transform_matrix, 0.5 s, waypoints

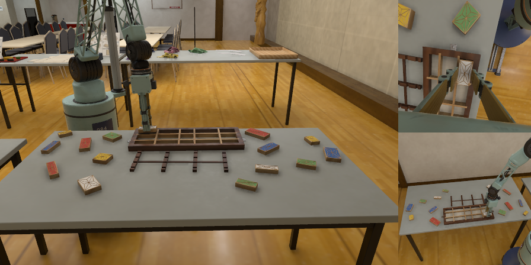R 554 22 64, 6 -1 -100, -72 69 -5, 43. Base. Camera 1622 -699 585, -65 65 -41, 71 71 0
matrix: -0.692 -0.719 0.063 0.554 -0.721 0.693 -0.010 0.022 -0.036 -0.052 -0.998 0.064; gripper: 0.043
base: 0.000 0.000 0.000

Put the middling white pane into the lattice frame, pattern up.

matrix: -0.692 -0.720 0.045 0.552 -0.721 0.692 -0.011 0.022 -0.023 -0.039 -0.999 0.056; gripper: 0.033
